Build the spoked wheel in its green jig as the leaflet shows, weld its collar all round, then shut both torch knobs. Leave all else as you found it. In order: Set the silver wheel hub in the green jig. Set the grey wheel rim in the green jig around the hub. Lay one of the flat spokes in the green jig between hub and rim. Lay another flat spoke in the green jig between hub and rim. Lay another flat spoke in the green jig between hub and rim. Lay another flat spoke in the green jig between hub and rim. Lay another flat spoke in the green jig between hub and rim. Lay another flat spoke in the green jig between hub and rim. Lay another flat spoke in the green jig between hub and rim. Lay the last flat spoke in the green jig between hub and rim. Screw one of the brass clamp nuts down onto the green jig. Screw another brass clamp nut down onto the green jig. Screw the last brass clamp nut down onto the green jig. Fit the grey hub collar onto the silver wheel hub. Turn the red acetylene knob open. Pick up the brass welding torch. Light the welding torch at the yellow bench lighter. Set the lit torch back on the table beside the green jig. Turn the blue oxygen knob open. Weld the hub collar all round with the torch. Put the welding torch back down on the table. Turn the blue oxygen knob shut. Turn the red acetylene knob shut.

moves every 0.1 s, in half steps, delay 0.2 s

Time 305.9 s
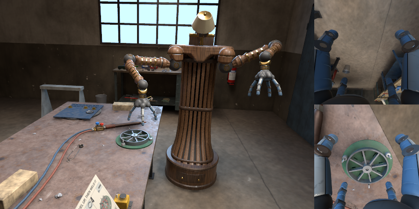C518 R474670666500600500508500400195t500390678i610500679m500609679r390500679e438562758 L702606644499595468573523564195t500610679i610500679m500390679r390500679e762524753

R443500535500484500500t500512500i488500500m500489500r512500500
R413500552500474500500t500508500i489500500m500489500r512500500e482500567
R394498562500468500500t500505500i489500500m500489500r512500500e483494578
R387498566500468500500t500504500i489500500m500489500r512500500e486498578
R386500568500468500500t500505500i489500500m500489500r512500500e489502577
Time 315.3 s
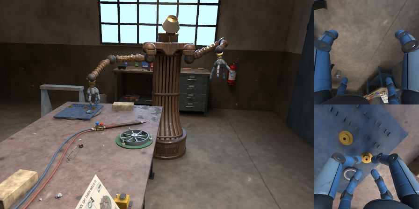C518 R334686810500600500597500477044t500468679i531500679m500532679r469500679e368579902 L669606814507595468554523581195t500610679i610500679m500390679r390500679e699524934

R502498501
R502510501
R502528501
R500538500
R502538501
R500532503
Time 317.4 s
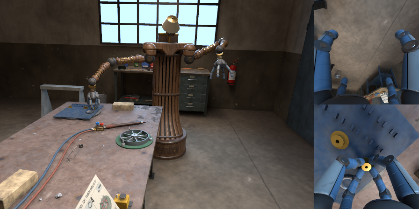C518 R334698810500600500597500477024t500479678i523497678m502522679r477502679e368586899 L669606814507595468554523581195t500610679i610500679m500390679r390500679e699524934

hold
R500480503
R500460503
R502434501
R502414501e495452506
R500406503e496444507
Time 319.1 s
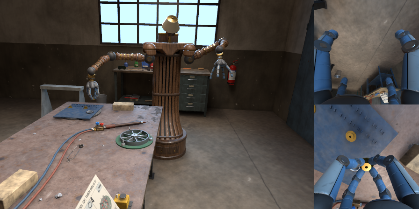C518 R333670810500600500597500477024t500479678i523498678m502522679r477502679e367570904 L669606814507595468554523581195t500610679i610500679m500390679r390500679e699524934

B521538493
B525546492
B528552491
B529554490
B528552490
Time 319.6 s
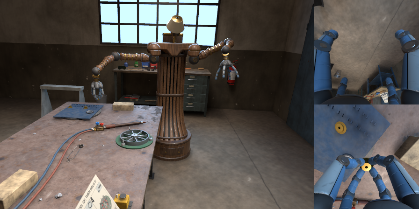C518 R348670807500600500597500475024t500479678i523498678m502522679r477502679e384569900 L684606804507595468556523580195t500610679i610500679m500390679r390500679e716524923

B526549491
B524543493
B519535494
B513525496
B507513497
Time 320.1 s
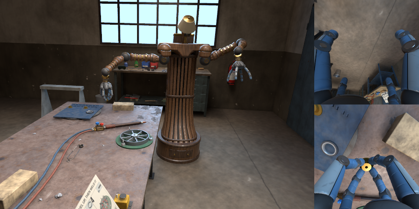C518 R373670801500600500596500472024t500479678i523498678m502522679r477502679e412570893 L708606786505595468559523578195t500610679i610500679m500390679r390500679e744524904

B504504499
B505501499
B511502497
B518503495
B524505494
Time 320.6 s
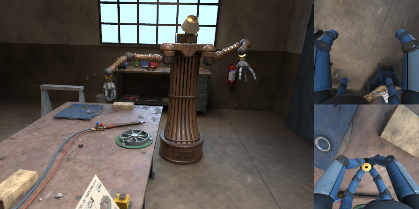C518 R378670799500600500596500470024t500479678i523498678m502522679r477502679e419570890 L713605781505594468560523577195t500610679i610500679m500390679r390500679e752524896

B530507492
B535508491
B539508490
B543508488
B547509487
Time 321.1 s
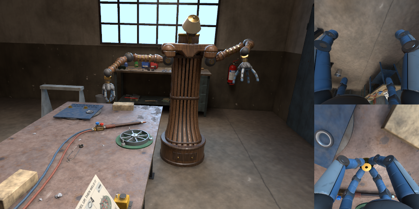C518 R379670790500600500595500468024t500479678i523498678m502522679r477502679e422570880 L714606763504595468561523575195t500610679i610500679m500390679r390500679e754524879

B551510487
B553511486
B555511485
B557511485
B558512485
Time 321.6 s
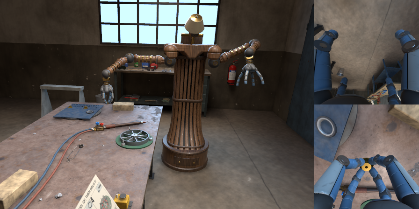C518 R379670774500600500593500463024t500479678i523498678m502522679r477502679e426570862 L711606731503595468565523572195t500610679i610500679m500390679r390500679e758524845

B557512485
B556511485
B555511485
B553511486
B550510487
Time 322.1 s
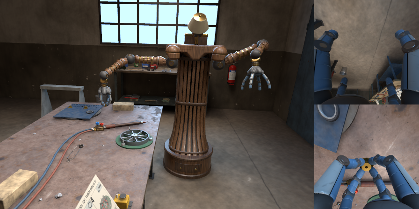C518 R377670755500600500591500458024t500479678i523498678m502522679r477502679e429570841 L707606692501595468569523568195t500610679i610500679m500390679r390500679e760524804

B547509488
B544509488
B539508489
B534507491
B529506493
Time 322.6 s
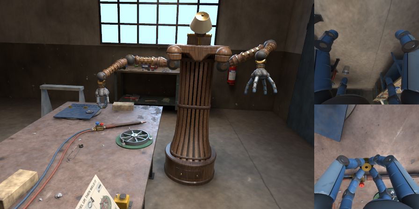C518 R375670739500600500589500454024t500479678i523498678m502522679r477502679e432570822 L702606660499595468573523565195t500610679i610500679m500390679r390500679e760524769

B524505494
B518504495
B511502497
B505501498
hold
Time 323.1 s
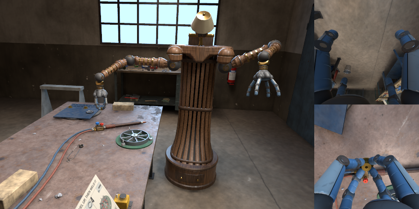C518 R374670730500600500587500451024t500479678i523498678m502522679r477502679e433570811 L698606642498595468574523563195t500610679i610500679m500390679r390500679e759524749

hold
hold
hold
R520498486500492500500
R542500473500480500500
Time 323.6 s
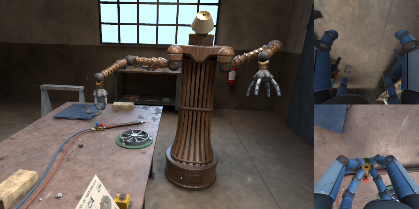C518 R374670730500600500587500451024t500479678i523498678m502522679r477502679e433570811 L697606641498595467575523563195t500610679i610500679m500390679r390500679e759524747

R569500457500468500500e498496487
R589502443500458500500e499490483
R601502432500452500500e496492470
R607504428500450500500e496496465
R607504428500450500500e496498459
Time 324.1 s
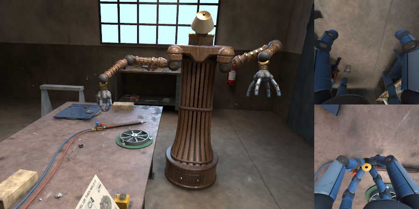C518 R390671718500600500597500477024t500479678i523498678m502522679r477502679e432568807 L697606640498595468575523563195t500610679i610500679m500390679r390500679e759524747

R606504430498450499500e495504451
R606502430498452499500e496506444
R607504428500452500500e497508436
R607504428500450500500e499506431
R606504430500450497500e502508428
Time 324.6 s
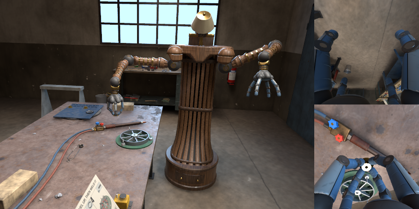C518 R416673699499600500598501520024t500479678i523498678m502522679r477502679e431568797 L697606640498595468575523563195t500610679i610500679m500390679r390500679e759524747

R606504430500450497500e504512425
R607502428498450499500e508510417
R606504430500450500500e513512408
R606504430500450500500e517516407
R604504429498452499500e523512406
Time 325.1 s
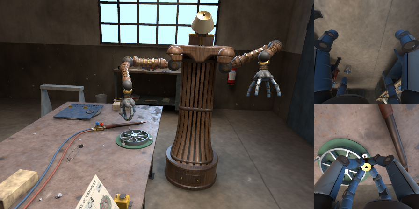C518 R445675678500600500577500563024t500479678i523498678m502522679r477502679e432570776 L697606640498595468575523563195t500610679i610500679m500390679r390500679e759524747

R606506430498452499500e528514403
R606504430498450499500e534516403
R603502430497450500500e538516401
R599508435498454499500e543516408
R588508441498458499500
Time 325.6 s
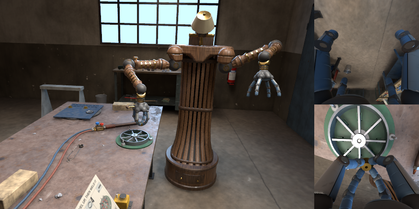C518 R474676657500600500539500592024t500479678i523498678m502522679r477502679e438573750 L698606640498595468575523563195t500610679i610500679m500390679r390500679e759523747

R555522463497474500500
R522536487497490500500
R503534500
R499524504
R497510503500500500500
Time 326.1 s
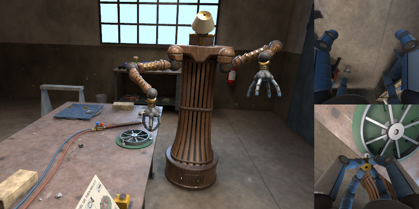C518 R492682644500600500509500600024t500479678i523498678m502522679r477502679e447579732 L698606640498595468575523563195t500610679i610500679m500390679r390500679e759524747

hold
hold
hold
hold
hold
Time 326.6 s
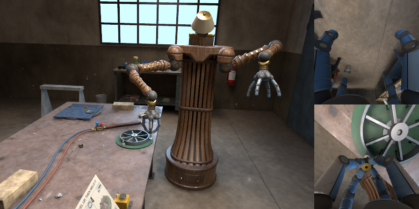C518 R492686644500600500509500600024t500479678i523498678m502522679r477502679e447581732 L698606640498595468575523563195t500610679i610500679m500390679r390500679e759524747

hold
R497500503
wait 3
R499500502500490500500
R497502503500480500500
R499504504500472500500e503502497
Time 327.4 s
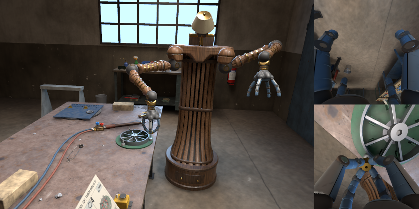C518 R492686644500600500509500600024t500479678i523498678m502522679r477502679e447581732 L698606640498595468575523563195t500610679i610500679m500390679r390500679e759524747

R499506504500468500500
R500510503500476500500
R500514503498488499500
R499514502
R497514503e505506491
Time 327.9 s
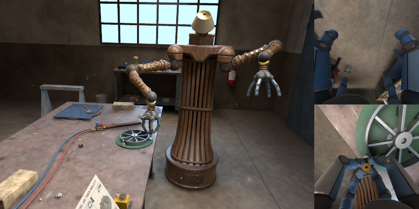C518 R492689645500600500484500599024t500479678i523498678m502522679r477502679e447583732 L698606640498595468575523563195t500610679i610500679m500390679r390500679e759523747

R497522503
R499530502
R497532503
hold
hold
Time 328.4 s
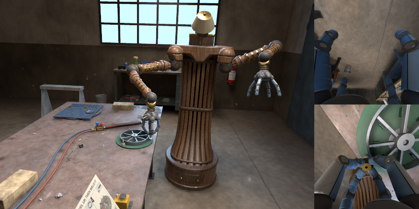C518 R492689644500600499483501599024t500479677i523498678m502523679r476502678e447583732 L698606641498595467575523563195t500610679i610500679m500390679r390500679e759524747

hold
R499522504
R499512504
R499500504500500500500
R499490504
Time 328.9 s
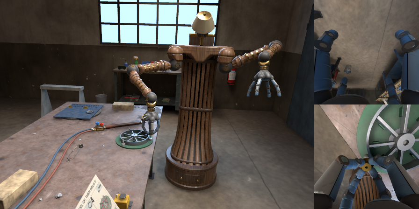C518 R492689644500600500483500599024t500479677i523498678m502523679r476502678e447583732 L698606640498595468575523563195t500610679i610500679m500390679r390500679e759524747

R499480504
R500476503
R500484503
hold
hold
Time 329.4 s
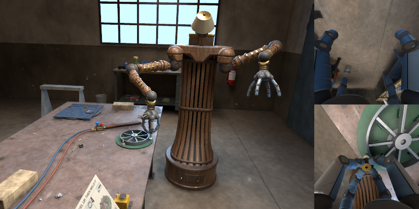C518 R491686644500600500483500599024t500479677i523498678m502523679r476502678e446581733 L698606640498595468575523563195t500610679i610500679m500390679r390500679e759524748

hold
hold
R500506503
R499514504
R500516503e506504490
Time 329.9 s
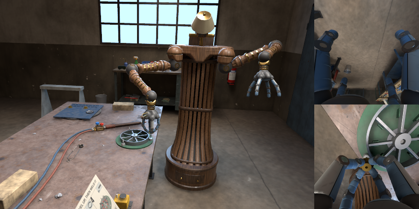C518 R491686644500600500483500599024t500479677i523498678m502523679r476502678e446581733 L698606640498595468575523563195t500610679i610500679m500390679r390500679e759524747

R499514502e506502490
R499514502e504510495
R500514503e505516494
R500516503
R499516502
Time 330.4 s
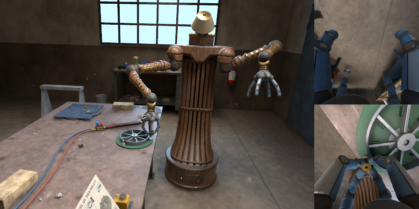C518 R491691645500600500483500599024t500479677i523498678m502523679r476502678e447582732 L698606640498595468575523563195t500610679i610500679m500390679r390500679e759524748

R499508502
hold
hold
hold
R499500502497540500500t500517490i472502483m499472482r528498483
R499500502497580500500t500516491i474502485m499474484r526498485e501508498
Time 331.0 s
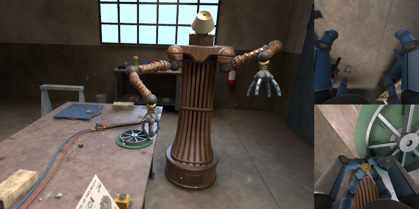C518 R492693645500600501483499599024t500479678i523498678m501522679r476502678e448585731 L698606640498595468575523563195t500610679i610500679m500390679r390500679e759524747

R499500502499592502500t500515491i476502485m498475485r525498485
R499500502499592502500t500514492i476502486m498476486r524498486
R499500502497594500500i477502487r523498487e500514503
R497500500497594500500t500513493i478502487m498477487
R497500500499592502500e502514501
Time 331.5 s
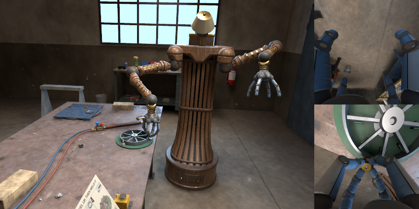C518 R492693645500600501555500584024t500479678i523498678m502523679r476502678e447587732 L698606640498595468575523563195t500610679i610500679m500390679r390500679e759524747

R497500500499592502500e503510497
R497500500499594502500i478502488m498478487r522498488
R496500502499594502500t500512493e502514501
R496500502499592502500i479502488
R497500503499592502500e503514500
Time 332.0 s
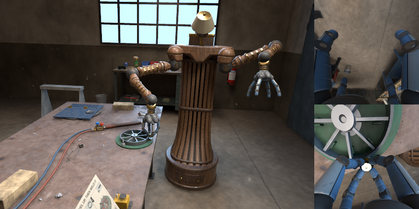C518 R492693645500600500600500509024t500479678i523498678m502523679r477502678e447591734 L698606640498595468575523563195t500610679i610500679m500390679r390500679e759524747

R497500503500592500500
R497500503502592501500e503514500
R497500503502592501500
R497500503502592501500e504516498
R497500503502594501500
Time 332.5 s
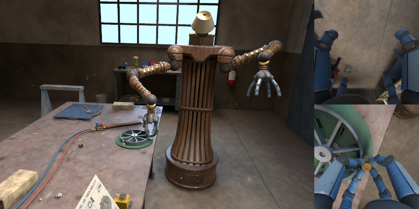C518 R492693645501600500576499435024t500479677i523498679m502523679r477502678e447594735 L698606640498595468575523563195t500610679i610500679m500390679r390500679e759524747

R497500503502594501500e505516497
R497500503500592500500
R497500503500592500500e504520501
R497500503502592501500
R497500503503592500500e507520498
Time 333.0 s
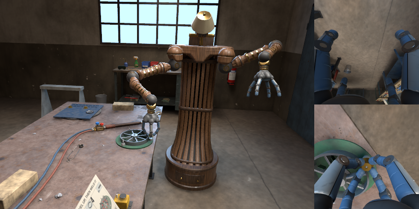C518 R492693645500600500496500400024t500479678i523498679m502523679r477502678e447599737 L698606640498595468575523563195t500610679i610500679m500390679r390500679e759524747

R497500503501594498500
R499500504500594500500e506524502
R500500503500592500500
R500500503500594500500e507524501
R500500503501596498500
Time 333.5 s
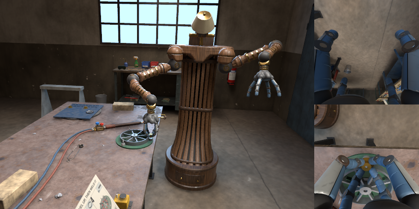C518 R491693645500600500419500441024t500479678i523498679m502522679r477502678e448604738 L698606640498595468575523563195t500610679i610500679m500390679r390500679e759524747

R500500503501596498500e509528502
R500500503500596500500
R500500503500584500500t500512493i480502488m498480488r520498488e509524502
R499500502498546499500t500505496i488502493m498488493r512498493
R499500502498514499500t500496500i500502498m498501498r500498498
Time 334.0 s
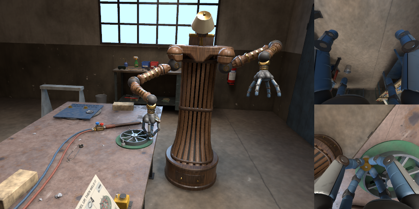C518 R491693645500600500404500528024t500479678i523498679m502522679r477502679e449612740 L698606640498595468575523563195t500610679i610500679m500390679r390500679e759524747

Rt500491501i508502500m499509500r493499500
Rt500491502i509503501m498510501r492499501
Rr492499502
Ri503500501m500503501r497500501
Rr499500500
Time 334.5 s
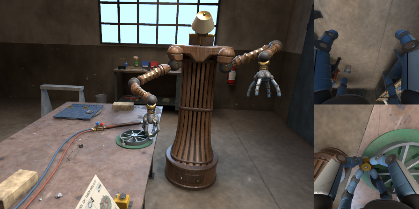C518 R491694645500600500412500548038t500471678i528500678m500528678r472500678e450614740 L698606640498595468575523563195t500610679i610500679m500390679r390500679e759524747

R500498503500488500500
R500498503500452500500
R499496502500418500500e496474489
R499496502500406500500
R499498502500404500500e496470486
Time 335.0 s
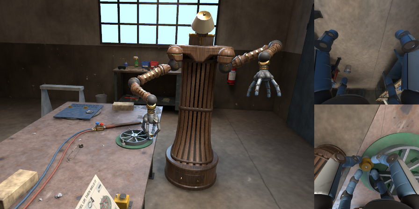C518 R492694645500600500403500525043t500468679i532500679m500531679r469500679e449611740 L698606640498595468575523563195t500610679i610500679m500390679r390500679e759524747

R500500503500404500500
R500498500500406500500e499476489
R500498503500408500500
R500498503500408500500e499476489
R499498502501408498500
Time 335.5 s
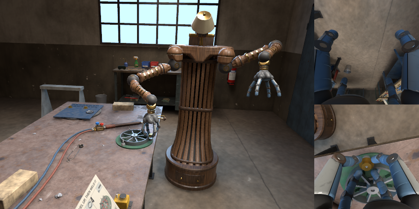C518 R491693645500600500416500445043t500468679i532500679m500531679r469500679e448605738 L698606640498595468575523563195t500610679i610500679m500390679r390500679e759524747

R499498502501408498500e501482490
R500498500500408500500
R499498502500408500500e501480490
R500498503500408500500
R500498503500408500500e501484493
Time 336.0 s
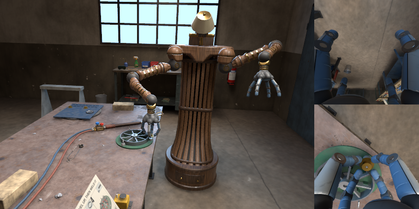C518 R491693645500600500491500400043t500468679i532500679m500531679r469500679e447599736 L698606640498595468575523563195t500610679i610500679m500390679r390500679e759524747

R499498502500408500500
R499500502500408500500e502484491
R500500503500408500500
R500498503500408500500e504486490
R500498503500408500500
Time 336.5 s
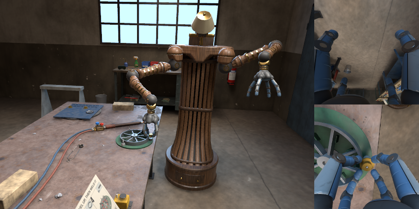C518 R491693645500600500572500430043t500468679i532500679m500531679r469500679e447594735 L698606640498595468575523563195t500610679i610500679m500390679r390500679e759524747

R500498500500408500500e504484490
R500498500500408500500
R499498502500408500500e501488496
R499498504500408500500
R500498503500408500500e502490494
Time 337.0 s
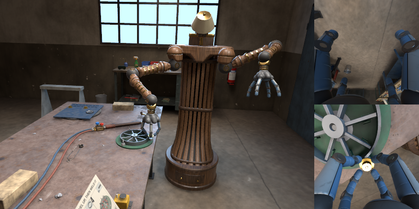C518 R492693645499600500599501512043t500468679i532500679m500531679r469500679e447590733 L698606640498595468575523563195t500610679i610500679m500390679r390500679e759524747

R499498502500408500500
R499498502500408500500e502488494
R500498503498408499500
R500498503498406499500
R499500502500408500500e504490493
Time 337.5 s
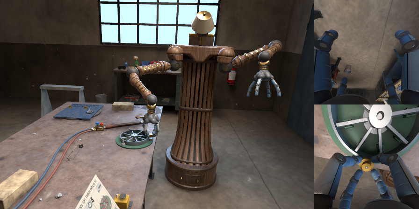C518 R491693645499600500545500589043t500468679i532500679m500531679r469500679e447586732 L698606640498595468575523563195t500610679i610500679m500390679r390500679e759524747

R499500502500424500500t500505500i495500500m500495500r504500500
R499498502500458500500t500506500r505500500
Rt500506500i495500500m500495500
Rt500506500i494500500m500495500r505500500
Rt500506500i495500500m500495500r505500500
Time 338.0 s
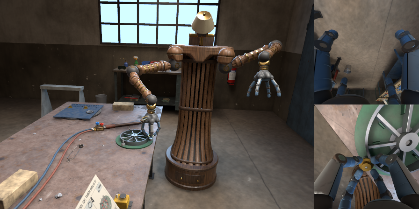C518 R491693645500600500483500599037t500472679i529500679m500528679r471500679e447584732 L698606640498595468575523563195t500610679i610500679m500390679r390500679e759524747

R502498501t500506500i494500500m500494500r505500500
Rt500502500i494500500m500494500r501500500
Rt500503499i498500499m500498499r502500499
Rt500507496i491500495m500491495r509500495
Rt500513493i483501490m500483490r518500491
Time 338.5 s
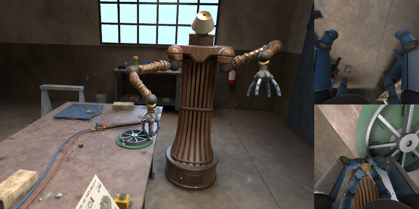C518 R491693645500600500483500599026t500478680i522499680m500523681r475500680e447584732 L698606640498595468575523563195t500610679i610500679m500390679r390500679e759524747

Rt500517490i476500486m500476486r524500487
Ri477500486
hold
hold
R500500503500540500500
R500500503499580502500e503508497
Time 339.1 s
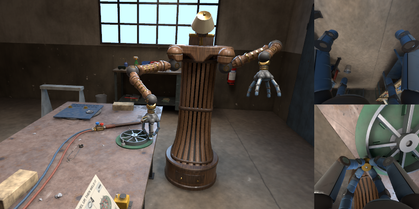C518 R491693645500600500483500599024t500480679i522502679m499523680r476499679e447584731 L698606640498595468575523563195t500610679i610500679m500390679r390500679e759524747

R500500503499592502500
R500500503500594500500e500512503
R499500502500594500500
R499500502499592502500e503510497
R499500502499592502500
